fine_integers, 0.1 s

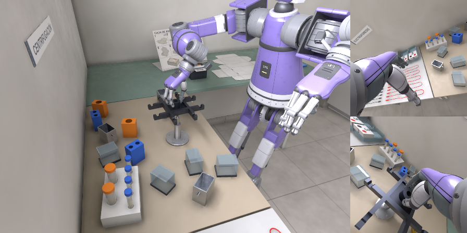R 470 -87 191, 0 -1 -100, 100 0 0, 27, tips 15 25 124, 26 68 126, 6 67 125, -10 43 55. L 407 370 356, 0 0 -100, -100 0 0, 96, tips 15 12 123, 21 -106 124, 4 -106 125, -13 -107 122. Base. Camera 896 578 657, -44 -70 -56, -84 54 0
47005,-8744,19090,22143,22179,-22,2692,1527,2547,12414,2597,6770,12600,628,6710,12519,-996,4315,5524,40687,36976,35591,22208,-22203,-14,9600,1509,1200,12309,2107,-10566,12423,400,-10620,12530,-1251,-10690,12154,0,0,0

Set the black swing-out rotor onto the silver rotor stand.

46594,-7526,18590,22159,22204,-9,1183,2112,6557,10601,1997,4170,11600,528,4910,11719,-994,4319,5517,40636,36925,35644,22206,-22211,4,9600,1509,1200,12309,2107,-10565,12424,400,-10620,12530,-1252,-10689,12154,0,0,-1
